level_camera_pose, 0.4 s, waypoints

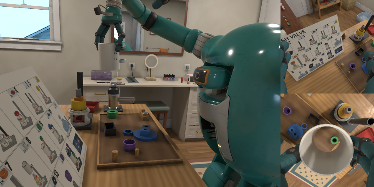R -123 8 785, -9 99 -12, -80 0 60, 74, tips 0 -48 145, 12 43 146, -12 43 146. L 3 -93 365, -77 56 31, 41 4 91, 126, tips 0 75 145, 12 -74 147, -12 -74 147. Base. Camera 333, 1 23 97, 100 -5 0
R469502446491599488420500560074t500500500i500500500m500500500 L501477341423556531541504591126t500500500i500500500m500500500 B500500500

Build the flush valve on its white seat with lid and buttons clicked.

R454499444498599484402501519059t500520498i500484499m500484498 L501477341423556532541504591126
